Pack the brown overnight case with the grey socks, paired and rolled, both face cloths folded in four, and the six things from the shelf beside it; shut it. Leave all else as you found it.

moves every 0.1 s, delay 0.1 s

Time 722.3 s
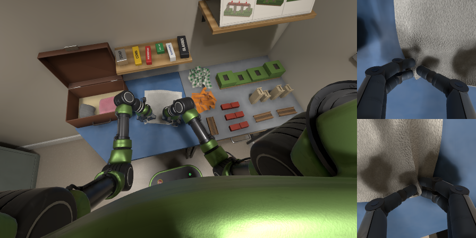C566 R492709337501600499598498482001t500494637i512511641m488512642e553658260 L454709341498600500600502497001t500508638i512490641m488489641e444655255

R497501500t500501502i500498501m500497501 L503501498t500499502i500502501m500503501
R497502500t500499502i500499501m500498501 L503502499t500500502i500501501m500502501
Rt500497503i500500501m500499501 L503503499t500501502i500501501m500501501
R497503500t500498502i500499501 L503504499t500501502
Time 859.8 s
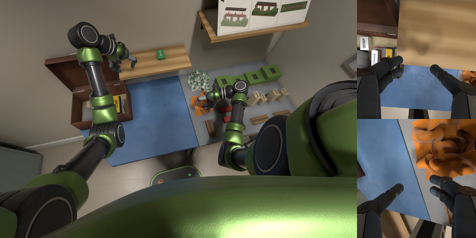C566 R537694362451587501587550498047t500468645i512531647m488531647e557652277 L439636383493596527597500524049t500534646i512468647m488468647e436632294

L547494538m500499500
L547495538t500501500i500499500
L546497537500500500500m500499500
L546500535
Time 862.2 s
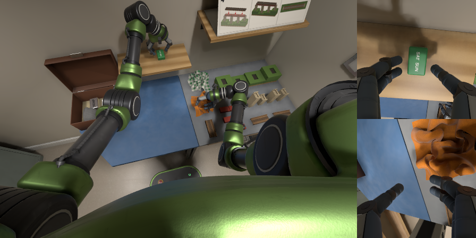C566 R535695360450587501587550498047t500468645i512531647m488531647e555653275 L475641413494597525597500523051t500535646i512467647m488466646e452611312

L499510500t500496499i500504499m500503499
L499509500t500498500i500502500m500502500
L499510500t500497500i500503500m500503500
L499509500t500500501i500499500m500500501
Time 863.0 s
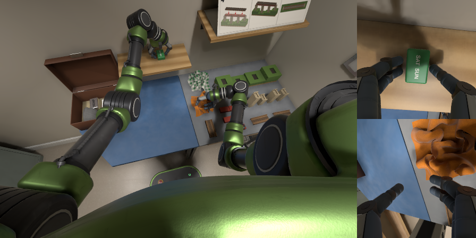C566 R535695360450587501587550498047t500468645i512531647m488531647e555653275 L475647414494596526597500523047t500532646i512468646m488468647e452612311

Lm500501500
hold
Lt500495500i500505500m500506500
hold
Lt500495500i500505500m500506500
Lt500495500i500505500m500506500
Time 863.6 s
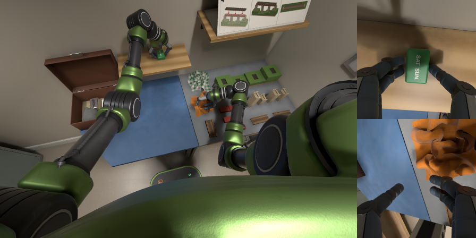C566 R535695360450587501587550498047t500468645i512531647m488531647e555653275 L475647414494596526597500523041t500529646i512471647m488472647e452612311

Lt500499500i500505500m500501500
Lt500498500i500501500m500502500
Lt500495498i500503499m500504498
Lt500491497i500505498m500507498
hold
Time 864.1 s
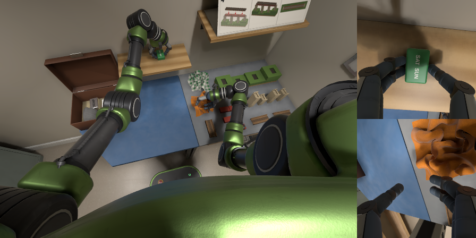C566 R535695360450587501587550498047t500468645i512531647m488531647e555653275 L475647414494596526597500523037t500528646i512474647m488474647e452612311

Lt500492498
Li500506499
hold
hold
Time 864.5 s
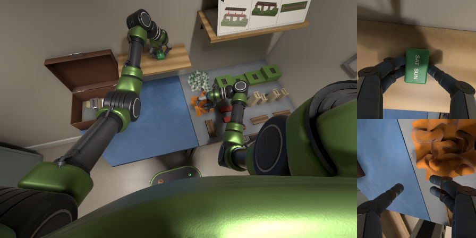C566 R535695360450587501587550498047t500468645i512531647m488531647e555653275 L475647414494596526597500523036t500527645i512474646m488474647e452612311

L498490495
L495483492
L490479487
L484482483
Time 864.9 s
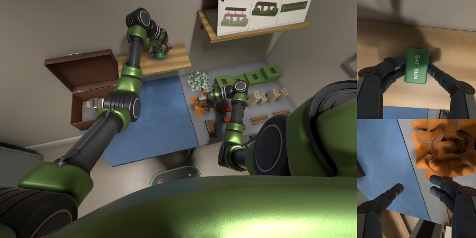C566 R535695360450587501587550498047t500468645i512531647m488531647e555653275 L475645413494596526597500523036t500527645i512474647m488474647e451612311

L476487478
L468490475501500500500
L460494473
L454495472
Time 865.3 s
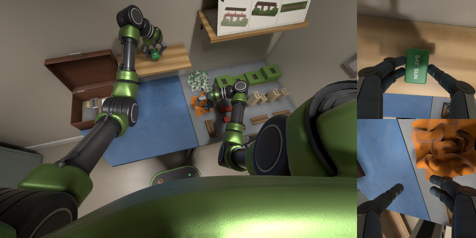C566 R535695360450587501587550498047t500468645i512531647m488531647e555653275 L468640407494596526597500523036t500527645i512474647m488474647e448618307

L450496471501500500500
L448496470
L447497470501499500500
L447498471
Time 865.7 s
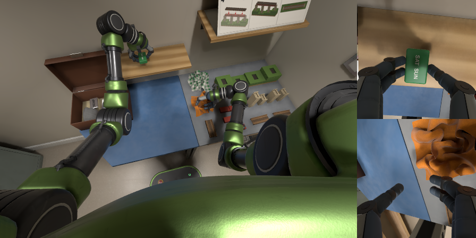C566 R535695360450587501587550498047t500468645i512531647m488531647e555653275 L452639397494596528597500523036t500527645i512474647m488474647e440625301

L449500472
L451501474501500500500
L453505474
L453508474502499501500
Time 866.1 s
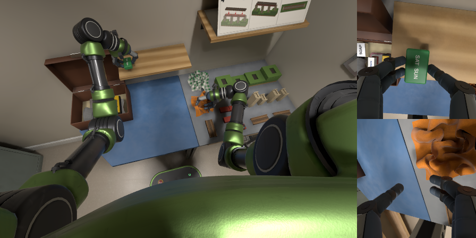C566 R537694361450587501587550498047t500468645i512531647m488531647e557652277 L435638389494596529597499524036t500527645i512474647m488474647e434629296

L454512474
L454514475502499501500
L454517476
L454519478502499500500
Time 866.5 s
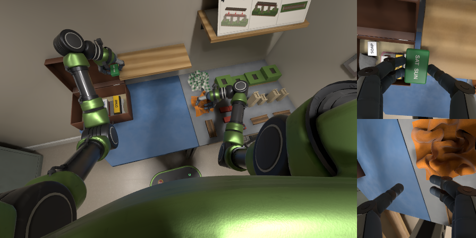C566 R537694361450587501587550498047t500468645i512531647m488531647e557652277 L419641381493595531597499524036t500527645i512474647m488474647e428634289

L455520481
L456521484
L456522487
L456525488
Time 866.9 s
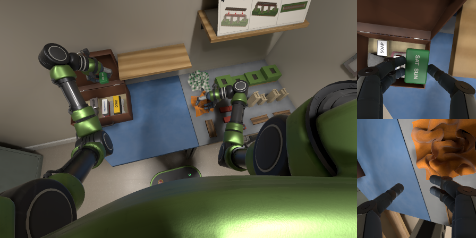C566 R537694362450587501587550498047t500468645i512531647m488531647e557652277 L404648374493594533597499525036t500527645i512474647m488474647e422637283

L456528490500499500500
L457531491
L458533492
L459535493
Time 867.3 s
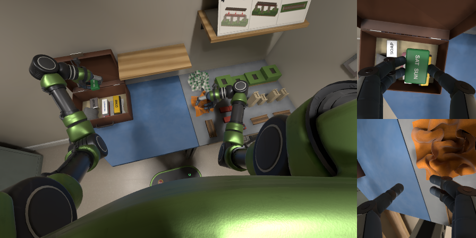C566 R537694362450587501587550498047t500468645i512531647m488531647e557652277 L389658371493594532597498526036t500527645i512474647m488474647e417637280

L462537494499499500500
L465539495
L469540497
L474541498499500500500
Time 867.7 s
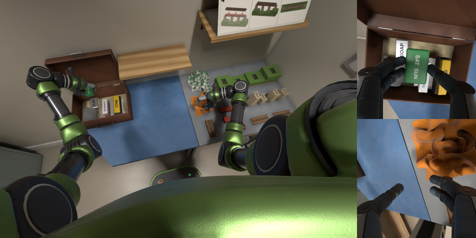C566 R537694362450587501587550498047t500468645i512531647m488531647e557652277 L375671369493595531596498526036t500527645i512474647m488474647e412636279

L477542500498500500500
L479543503498500500500
L482544504497499500500
L485543505
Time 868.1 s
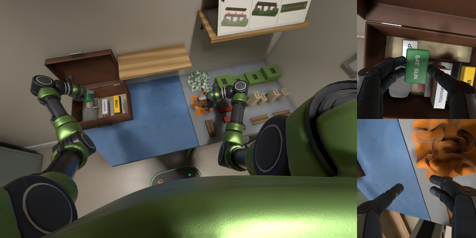C566 R537694362451587501587550498047t500468645i512531647m488531647e557652277 L367685370494595530596498526036t500527645i512474647m488474647e407632281

L489536505498500500500
L493528504
L497516502499500500500
hold
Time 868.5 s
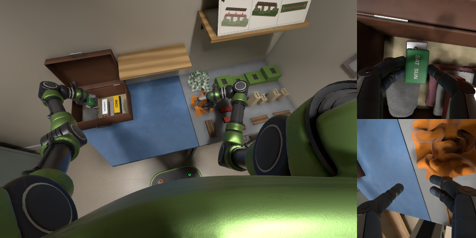C566 R537694362451587501587549498047t500468645i512531647m488531647e557652277 L362699372494596527596498527036t500527645i512474647m488474647e401624287

hold
hold
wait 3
L502498499
hold
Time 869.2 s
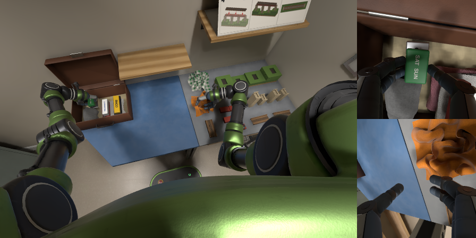C566 R537694362451587501587549498047t500468645i512531647m488531647e557652277 L361701372494596526596499527036t500527645i512474647m488474647e400622288

hold
hold
L501499499
L501501500
L501503500
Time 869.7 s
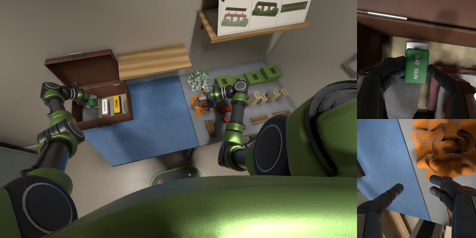C566 R537694362451587501587549498047t500468645i512531647m488531647e557652277 L362701372494596526596499527036t500527645i512474647m488474647e401623288

L501505500t500494499i500507498m500507498
L500505499
L500506499
L500506499
